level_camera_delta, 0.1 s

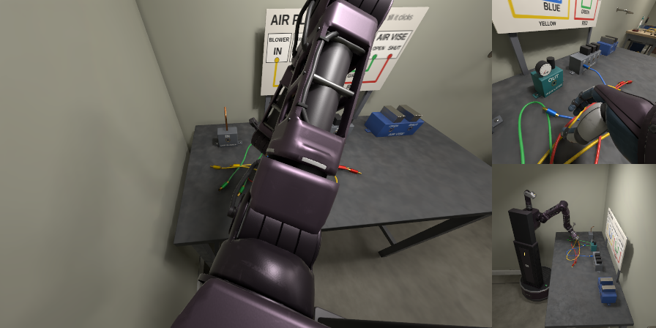R 80 431 463, -31 84 44, 90 11 43, 29, tips 13 19 104, 20 60 105, 6 60 106, -9 34 55, -18 33 50. Base. Head -71 48. Camera 531, 0 74 67, 100 0 0

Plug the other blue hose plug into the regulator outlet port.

R503507507499501497501t500500500i500501500m500501499r500500500l500500500 B500500500
